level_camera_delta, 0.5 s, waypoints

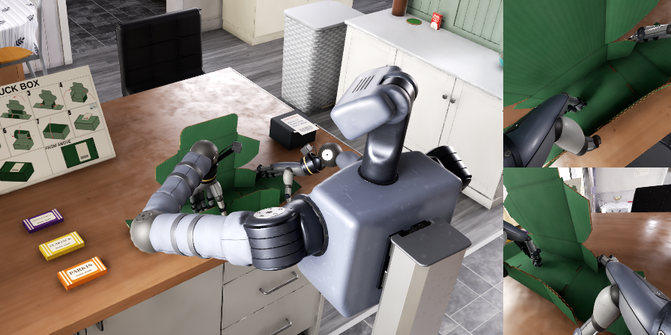R 116 1168 1546, -48 75 -46, -69 0 72, 96, tips 15 -36 106, 21 130 107, 4 130 108, -12 131 104, -30 124 85. L -28 1144 1418, 38 87 -30, 44 -46 -77, 69, tips 19 -20 125, 21 -104 125, 4 -104 126, -12 -106 122, -28 -104 102. Base. Camera 2129, 3 57 82, 100 -6 0

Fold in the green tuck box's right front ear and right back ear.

R490502493499514501500t500500499i501498501m500500500r500500500l500501499 L500511499497501497511t499506498i500498500m500491499r499492497l500500500 B500500500
